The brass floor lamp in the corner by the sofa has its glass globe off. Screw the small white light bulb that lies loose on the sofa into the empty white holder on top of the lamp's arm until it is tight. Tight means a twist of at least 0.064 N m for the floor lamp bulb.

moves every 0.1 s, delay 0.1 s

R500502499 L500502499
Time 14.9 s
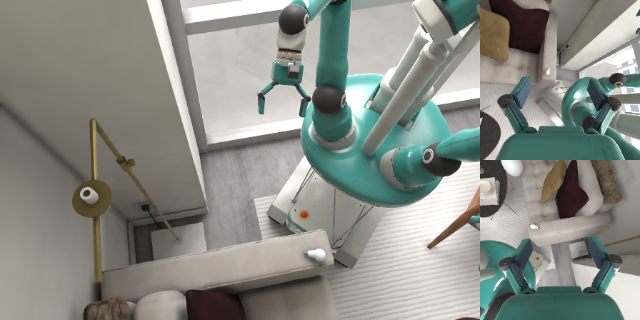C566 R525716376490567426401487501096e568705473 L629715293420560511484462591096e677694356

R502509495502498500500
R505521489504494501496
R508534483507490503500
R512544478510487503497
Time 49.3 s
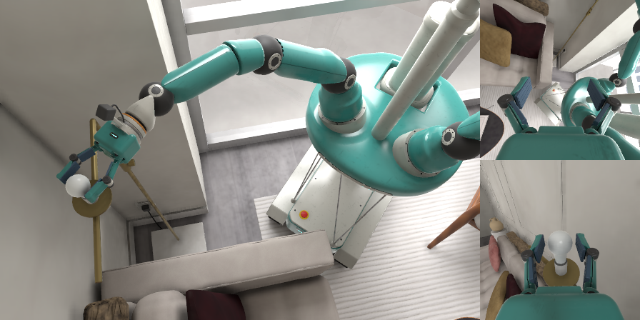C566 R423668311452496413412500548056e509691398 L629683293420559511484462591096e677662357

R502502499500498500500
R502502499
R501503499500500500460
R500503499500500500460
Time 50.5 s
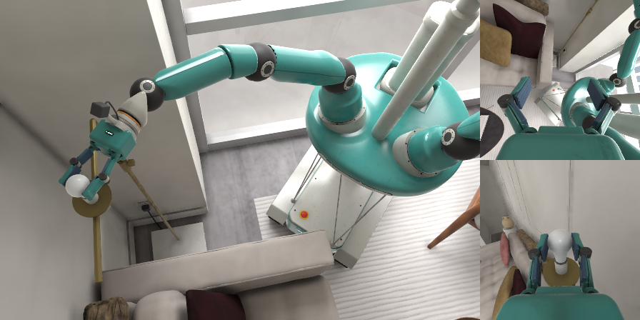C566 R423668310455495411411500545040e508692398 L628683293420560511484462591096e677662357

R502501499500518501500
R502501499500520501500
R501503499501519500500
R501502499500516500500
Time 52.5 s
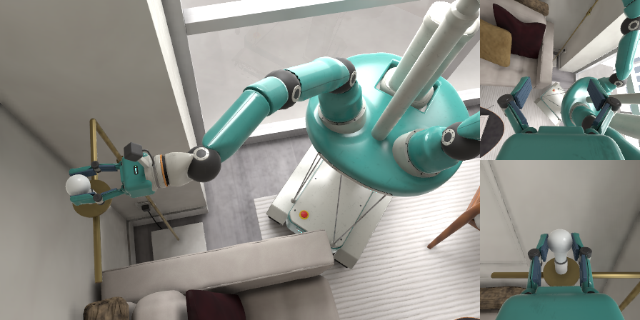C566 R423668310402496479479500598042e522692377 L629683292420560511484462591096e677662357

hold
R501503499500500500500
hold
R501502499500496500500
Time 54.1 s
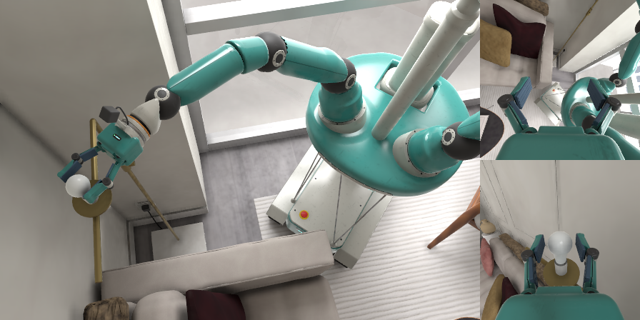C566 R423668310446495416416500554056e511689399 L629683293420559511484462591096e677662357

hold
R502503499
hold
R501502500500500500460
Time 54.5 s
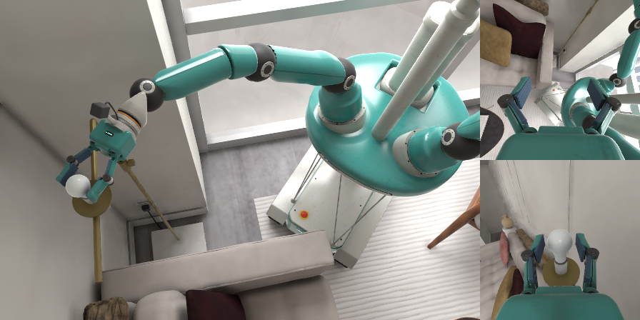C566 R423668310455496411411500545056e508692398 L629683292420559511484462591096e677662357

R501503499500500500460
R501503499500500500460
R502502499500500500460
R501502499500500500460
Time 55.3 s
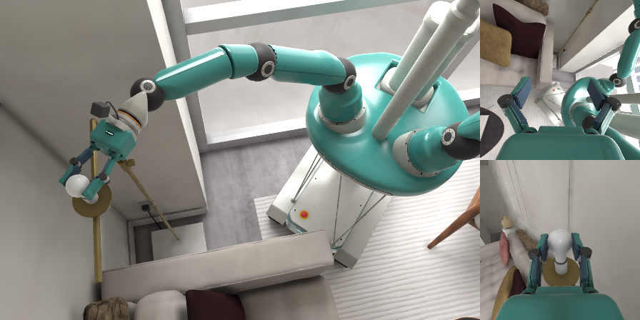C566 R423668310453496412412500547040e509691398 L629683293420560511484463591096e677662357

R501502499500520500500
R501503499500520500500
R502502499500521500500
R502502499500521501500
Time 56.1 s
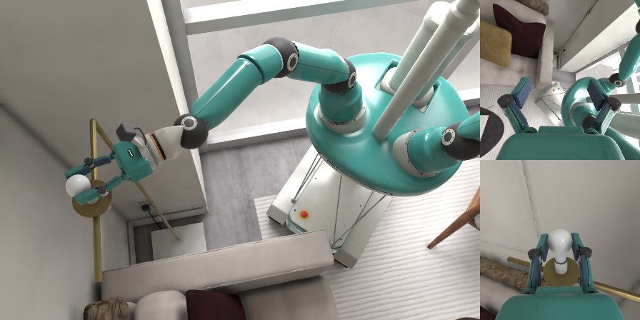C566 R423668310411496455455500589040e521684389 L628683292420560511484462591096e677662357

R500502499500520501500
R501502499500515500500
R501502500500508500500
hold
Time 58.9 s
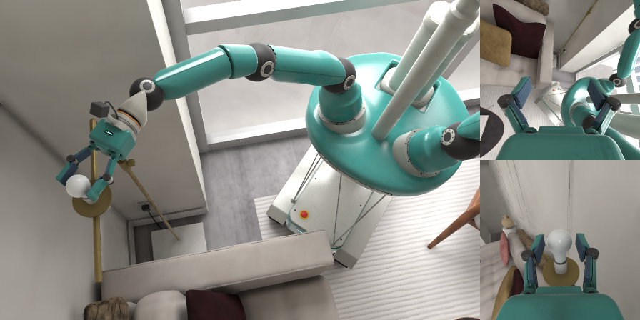C566 R423668310455496411411500545056e508693398 L628683292420560511484462591096e677662357

R501503499500500500460
R501504499500500500460
R501503499500500500460
R501502499500500500460
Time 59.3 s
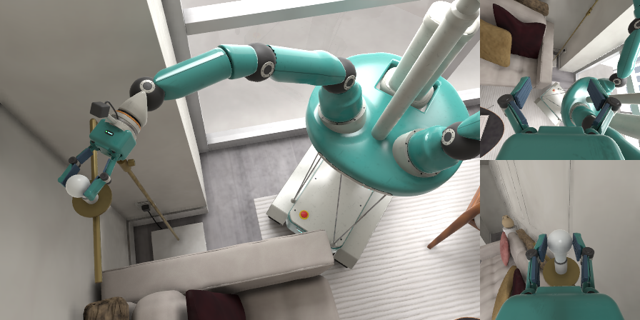C566 R423668310455496411411500545041e508693398 L629683292420560511484462591096e677662357

hold
R501502499500501500500
R501502499500508500500
R501502499500516500500
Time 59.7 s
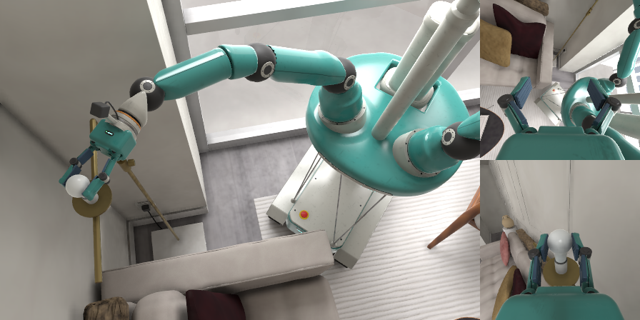C566 R423668310454496411411500546040e510690399 L629683293420560511484463591096e677662357

R501502499500520500500
R501502499500520500500
R501502499500520500500
R502502499500520501500
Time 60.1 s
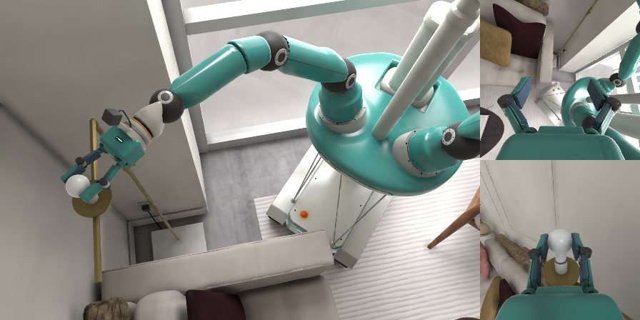C566 R423669310431497428428500569040e517683398 L629683293420560511484463591096e677662357

R502502499500520501500
R501502499500520501500
R501502499500520501500
R501502499500520501500
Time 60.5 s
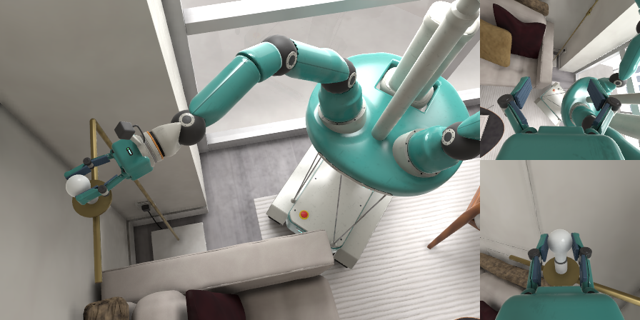C566 R423669310414496448448500586040e520683394 L629683292420560511484463591096e677662357

R501502499500520501500
R501502499500519500500
R501502499500512500500
hold
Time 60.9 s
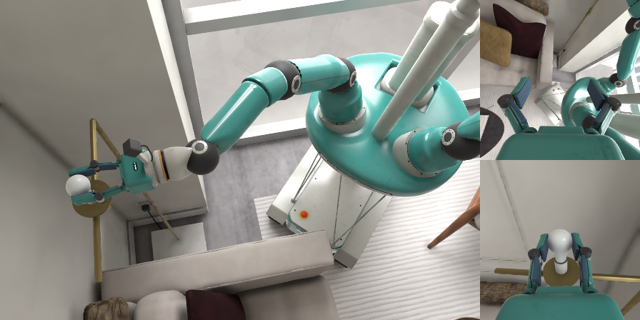C566 R423669310403496478478500598040e522692377 L629683292420560511484463591096e677662357

R501502500
hold
hold
R501502500500500500516
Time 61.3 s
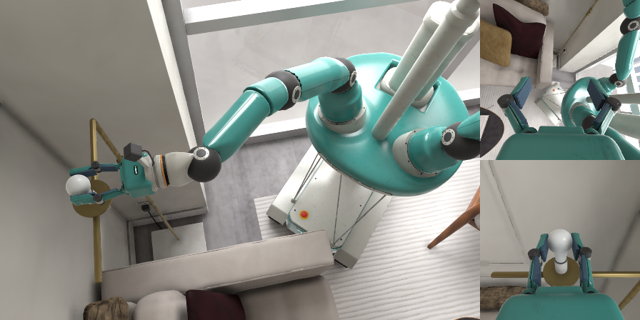C566 R423669310402496479479500598040e522692377 L629683292420560511484462591096e677662357

hold
hold
hold
hold
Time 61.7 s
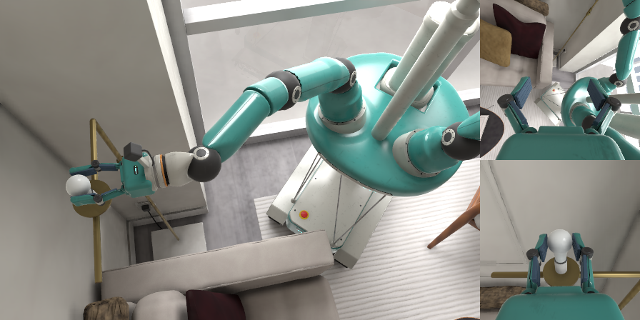C566 R424668310402496479479500598054e522692377 L629683293420560511484462591096e677662357

hold
R501502499500499501500
R500502499500492501500
R500502500500484500500
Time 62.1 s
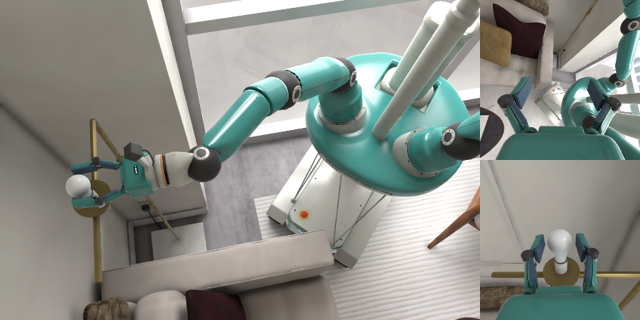C566 R424668310402496478478500598056e522692378 L629683292420560511484462591096e677662357

R500502502500480499500
R501503501500479499500
R501503499500479500500
R501503498501480500500
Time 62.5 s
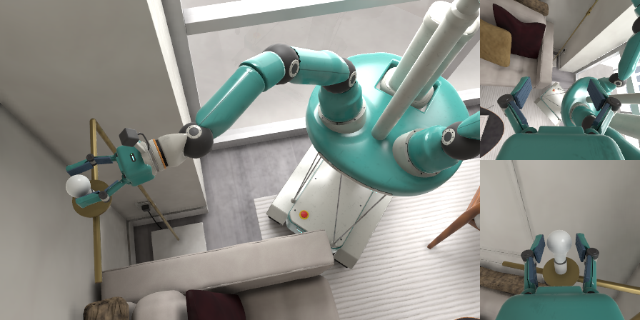C566 R423668311411496454454501589056e520684391 L629683293420559511484463591096e677662357

R500504499501480500500
R501503500500479500500
R501504501500479500500
R502505501500480500500
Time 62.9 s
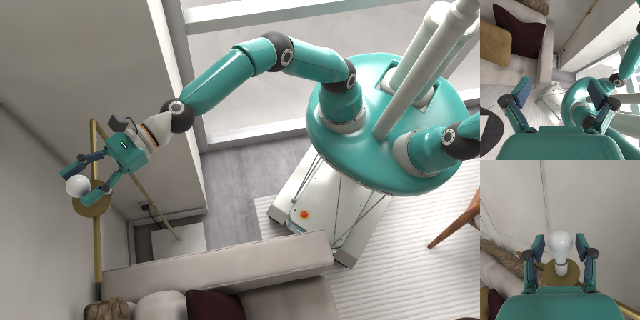C566 R423668310429496430430500572056e517683398 L629683292420559511484462591096e677662357

R501506500500480500500
R501504499500481500500
R501504499500488500500
R502504499500495500500
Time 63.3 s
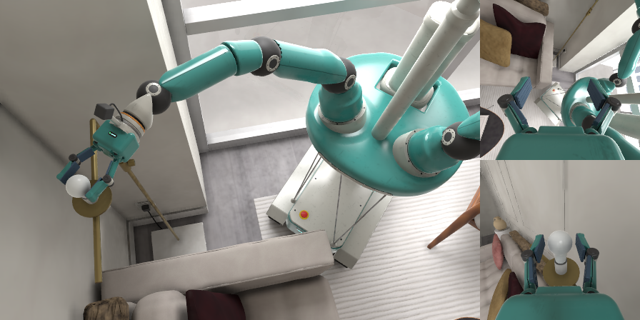C566 R423668310453496412412500547056e509692398 L629683293420559511484462591096e677662357

hold
R502502500500500500460
R500503499500500500460
R500503499500500500460
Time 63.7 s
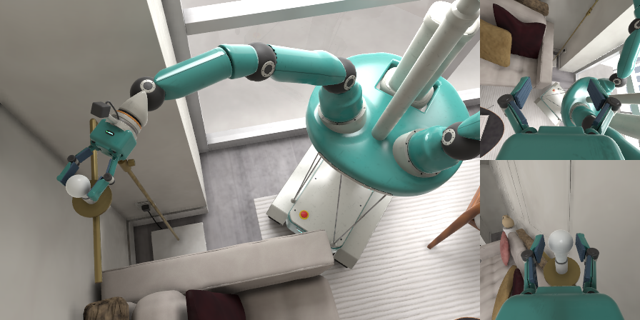C566 R424668310455496411411500545056e508692398 L629683293420559511484462591096e677662357

R501503499500500500460
R502502500500500500460
R502502499500500500490
R501502499500502500490
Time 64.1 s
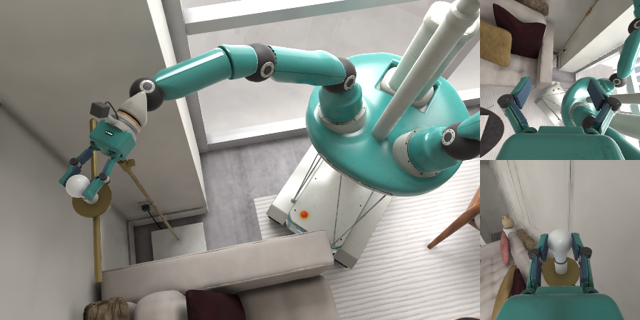C566 R423669310455496411411500545040e508693398 L629683292420560511484462591096e677662357

R501502499500508500490
R501502499500516500500
R502502499500520500500
R501502499500520500500
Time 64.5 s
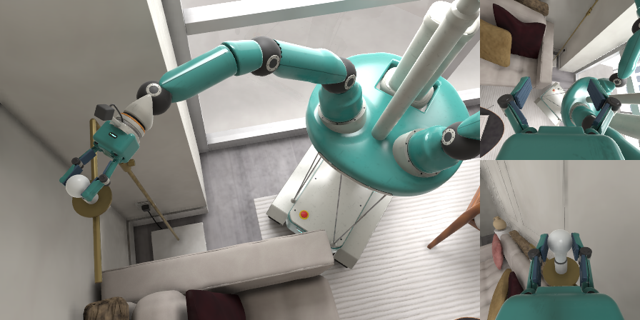C566 R423669310445496417417500555040e512687399 L629683293420560511484463591096e677662357

R501502499500520500500
R502502499500520501500
R502502499500520501500
R501502499500520501500
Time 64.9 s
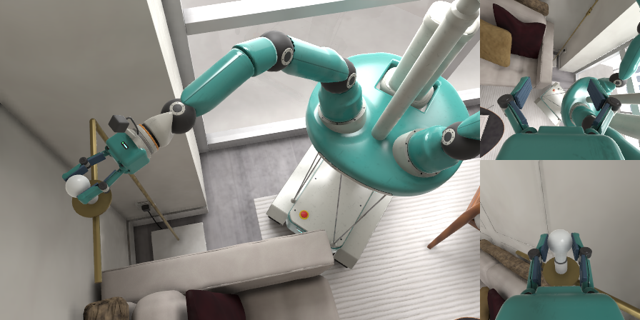C566 R423669310423497437437500577040e518682397 L629683293420560511484463591096e677662357

R501502499500519501500
R501502499500519501500
R501502499500520500500
R501502499500519500500
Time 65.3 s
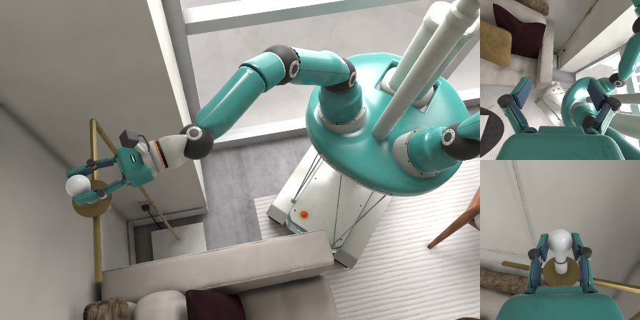C566 R423669310408496462462500592040e521685388 L629683292420560511484463591096e677662357

R501502500500511501500
hold
R501502500500500500500
hold
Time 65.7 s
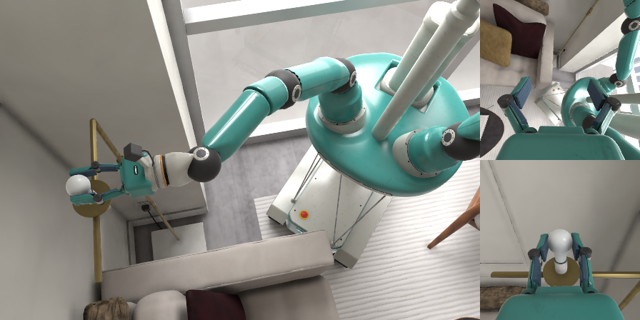C566 R423669310402496478478500598040e522692378 L628683292420560511484462591096e677662357

hold
R501502500500500500516
hold
hold
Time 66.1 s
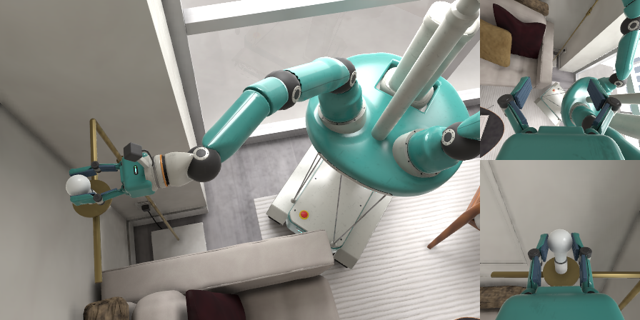C566 R423669310402496479479500598042e522692377 L629683292420560511484462591096e677662357

hold
hold
hold
R501502499500499500500
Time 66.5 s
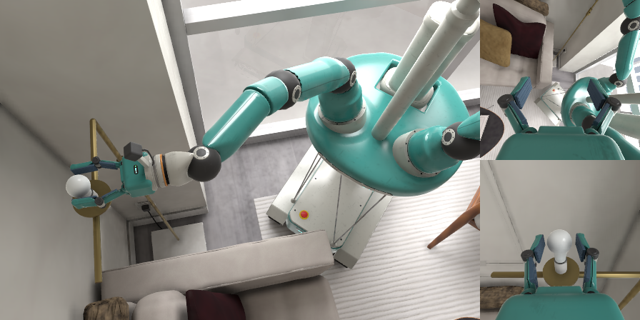C566 R423669310402496479479500598056e522692377 L629683292420560511484462591096e677662357

R501502499500492500500
R500502500500484500500
R500502502500480500500
R501503501500480500500
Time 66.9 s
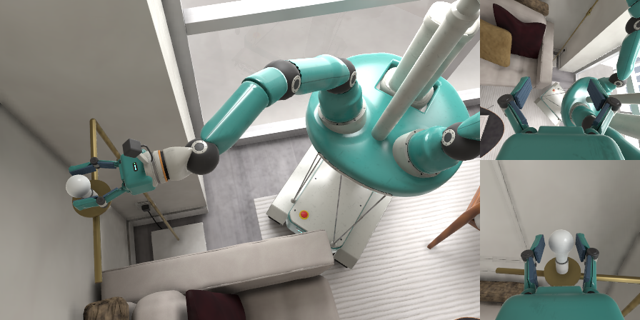C566 R423668310407496464464500593056e521685388 L629683292420559511484462591096e677662357

R501503499500480500500
R501504498500479500500
R500504499500479500500
R500504501501480500500
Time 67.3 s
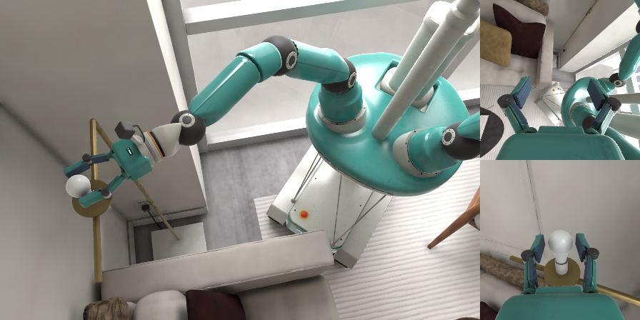C566 R423668310421496439439500579056e518683397 L629683292420559511484462591096e677662357

R501504501500480500500
R502504500500479500500
R502504500500479500500
R501505500500481500500
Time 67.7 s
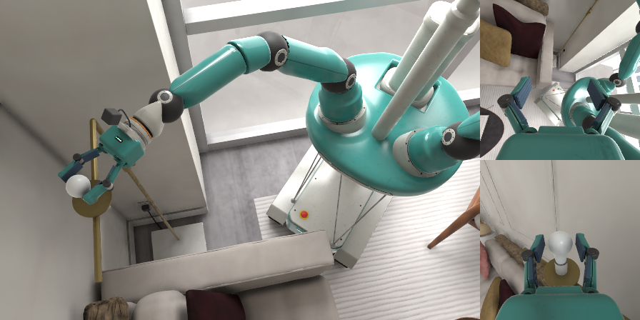C566 R423668310443496418418500557056e512688399 L629683293420559511484462591096e677662357

R501505500500488500500
hold
hold
R502501499500500500460
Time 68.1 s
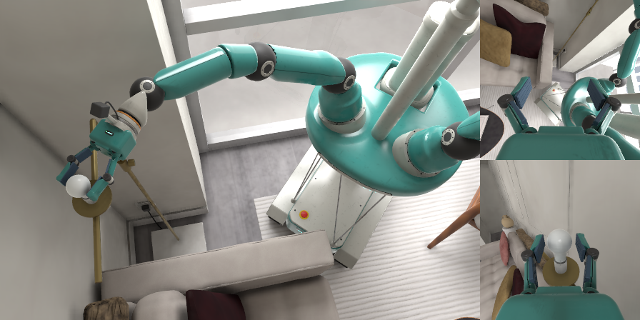C566 R423669311455496411411500545056e508692398 L628683292420560511484462591096e677662357

R501502499500500500460
R501503499500500500460
R501503499500500500460
R501502499500500500460
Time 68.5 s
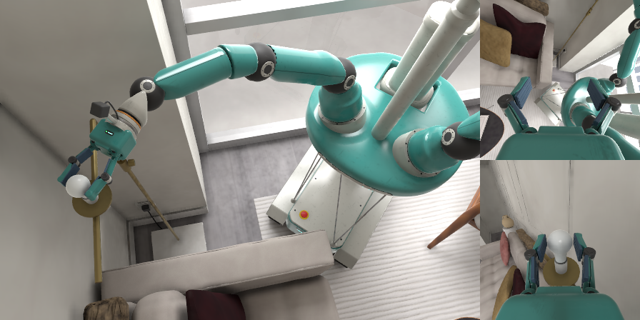C566 R423669310455496411411500545041e508692398 L629683292420560511484462591096e677662357

R501502499500500500490
R501502499500501500490
R501502499500508500490
R501502499500516501500
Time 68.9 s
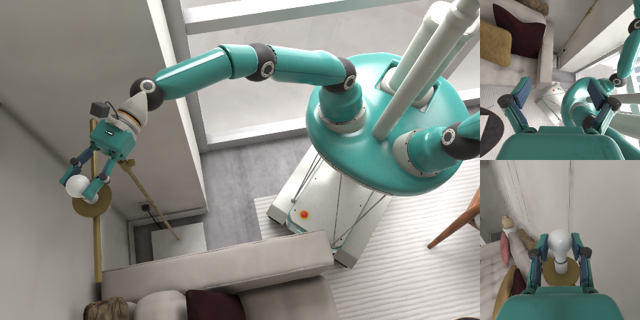C566 R423669310454496411411500546040e510690399 L629683293420560511484463591096e677662357

R501502499500520501500
R501502499500520500500
R501503499500520500500
R502502499500520501500
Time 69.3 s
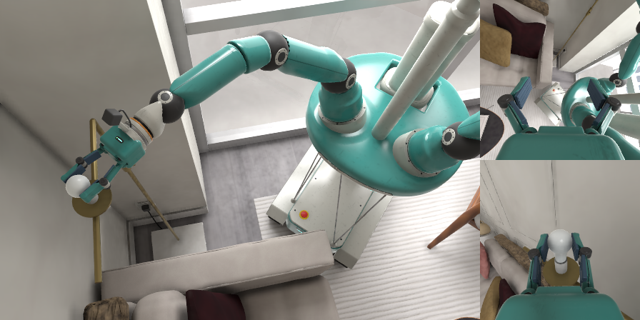C566 R423669310431497428428500569040e517683398 L629683293420560511484463591096e677662357

R502502499500520501500
R501502499500520501500
R501502499500520501500
R500502499500520501500
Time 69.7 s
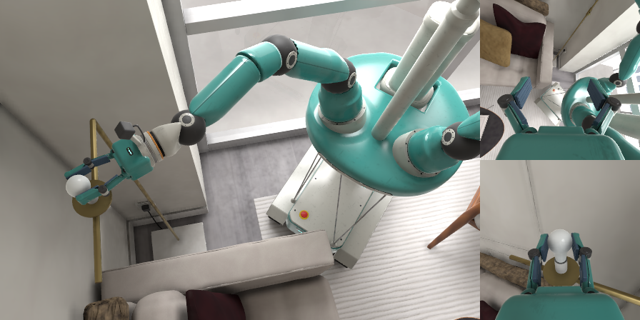C566 R423669310414496448448500586040e520683394 L628683292420560511484463591096e677662357

R500502499500520500500
R500502499500519500500
R501502499500512500500
hold
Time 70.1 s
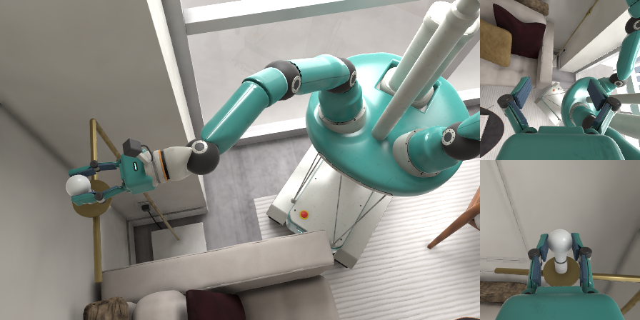C566 R424669310403496478478500598040e522692377 L629683292420560511484463591096e677662357

hold
hold
hold
R501502500
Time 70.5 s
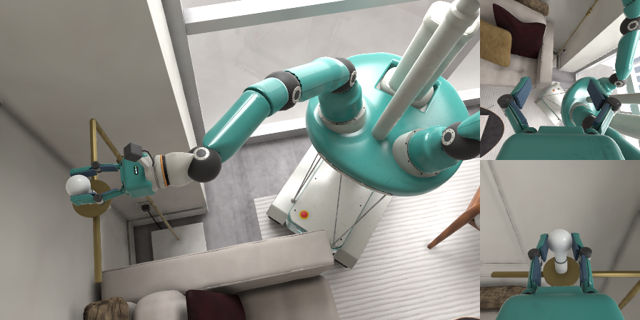C566 R424669310402496479479500598040e522693377 L629683293420560511484462591096e677662357

R501502500500500501516
hold
hold
hold
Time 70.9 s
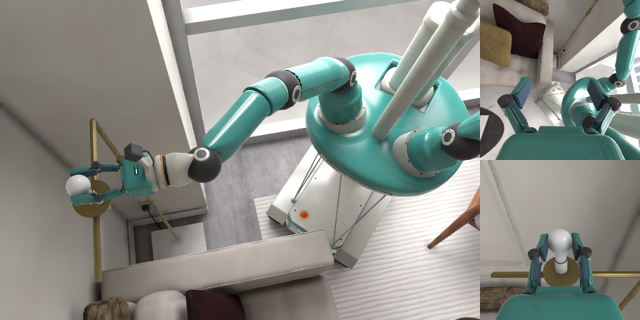C566 R424669310402496479479500598047e522692377 L629683292420560511484462591096e677662357

hold
hold
R500503499500495500500
R500502499500487500500
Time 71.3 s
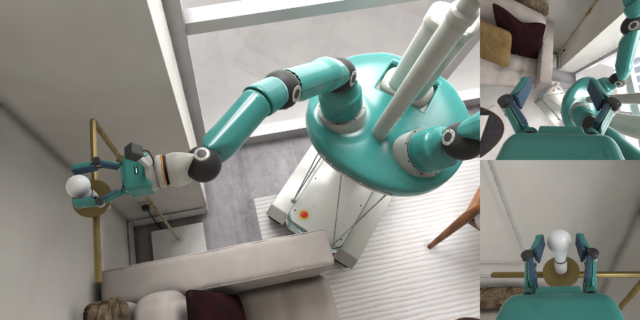C566 R424669310402496478478500598056e522691379 L629683292420560511484462591096e677662357

R500502501500482500500
R501502501500480500500
R501503500501480500500
R500503499501480499500
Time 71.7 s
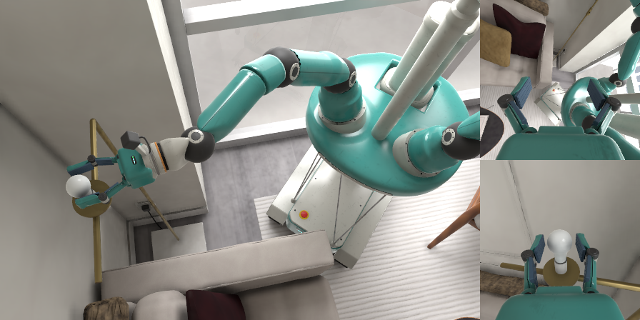C566 R424668310411495454454500589056e520683392 L629683293420559511484463591096e677662357

R500503499500479499500
R501503500500479500500
R502504500500479500500
R502504500500480500500
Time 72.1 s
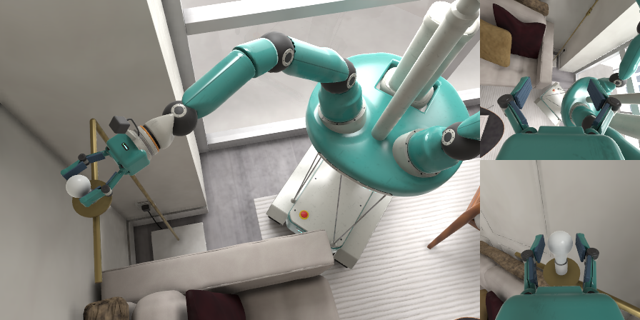C566 R423668310426496433433500574056e517683398 L629683292420559511484462591096e677662357

R501505500500480500500
R501505499500479500500
R501504500500484500500
R501505500500492500500
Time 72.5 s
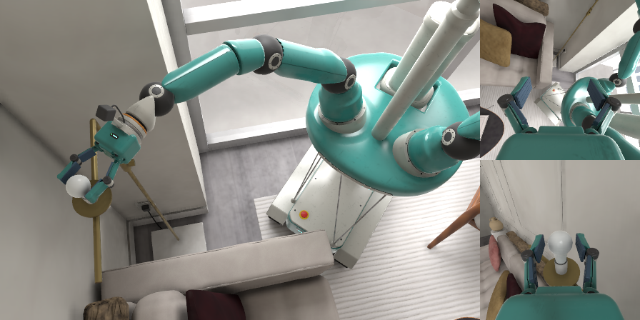C566 R423668310452496413413500548056e509691398 L629683293420559511484462591096e677662357

hold
hold
R502502499500500500460
R501503499500500500460
